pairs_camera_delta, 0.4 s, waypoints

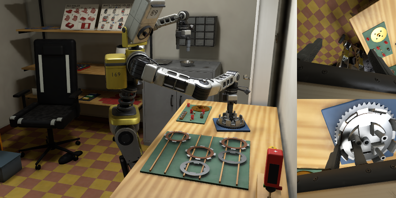R 446 80 1673, 1 95 31, -8 31 -95, 29. L 226 -333 2003, 1 95 30, 46 26 -85, 110. Base. Camera 640, -1 -95 -30

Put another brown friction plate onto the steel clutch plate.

R: position x=-5 y=-46 z=-45 rotation rx=-0.1 ry=+1.3 rz=+0.8 | L: position x=+0 y=+0 z=+0 | base forward=+0 left=+0 turn_left=+0.0
